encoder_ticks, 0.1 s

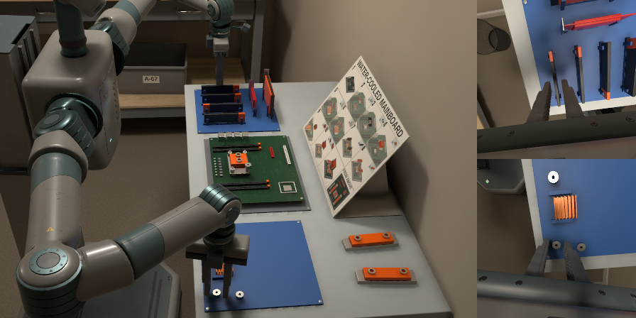R joints 110 81 -111 126 -88 87 -38, 426 -446 877, -1 0 -100, 99 -13 -1, 31. L joints 114 82 -107 132 97 -93 56, 403 424 923, 0 0 -100, 11 -99 0, 23. Torso joints 617. Base. Camera 444 -1229 1863, 2 79 -61, 100 0 4
3296,2975,786,3487,1044,3040,1614,31,3343,2977,834,3545,3153,991,2681,23,617,0,0,2048

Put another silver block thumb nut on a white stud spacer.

3311,2975,764,3488,1041,3031,1613,31,3343,2977,834,3545,3153,990,2681,23,617,0,0,2048
